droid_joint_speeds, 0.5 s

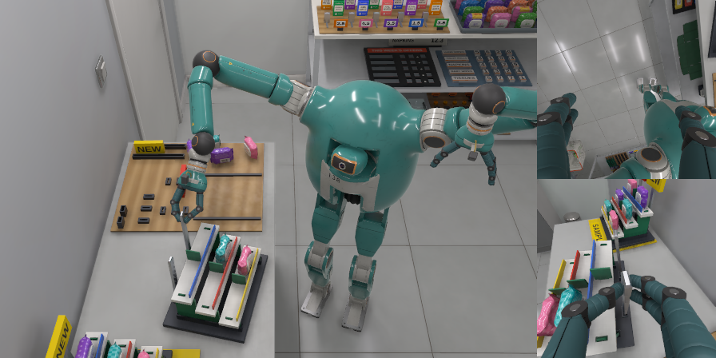R joints -46 116 44 114 64 -31 142, 511 -419 260, 76 2 -64, 8 -100 6, 3, tips 0 -11 145, 12 8 147, -12 10 147. L joints 169 90 -119 101 -45 115 -48, 279 323 522, 0 0 -100, 0 -100 0, 126, tips 0 75 145, 12 -74 147, -12 -74 147. Torso joints 486. Base. Camera 1383 233 1543, -63 -27 -73, -37 93 -1

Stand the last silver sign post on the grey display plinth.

[-0.05, 0.11, 0.01, 0.07, -0.34, -0.20, 0.55, 1.00, 0.000, 0.000, 0.000, 0.000, 0.000, 0.000, 0.000, 0.000, 0.000, 0.00, 0.00, 0.00, 0.00, 0.00, 0.00, 0.00, 0.00, 0.000, 0.000, 0.000, 0.000, 0.000, 0.000, 0.000, 0.000, 0.000, 0.000, 0.000, 0.000, 0.000]
